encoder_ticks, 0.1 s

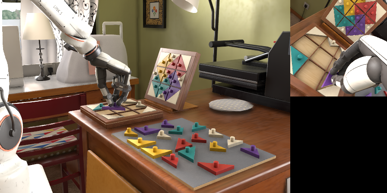R joints -49 2 119 -54 42 58, 473 362 80, 3 -1 -100, 98 18 3, 0, tips 22 57 176, 33 74 177, 9 82 177, -14 60 80, -31 60 72. Torso joints 370. Camera 89 -664 371, 44 87 -24, 89 -45 0
1492,2066,3401,1439,2521,2707,0,22,57,176,33,74,177,9,82,177,-14,60,80,-31,60,72,370

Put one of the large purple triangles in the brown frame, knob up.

1491,2068,3401,1444,2514,2710,0,22,65,173,33,72,176,9,78,176,-15,61,79,-31,60,72,370
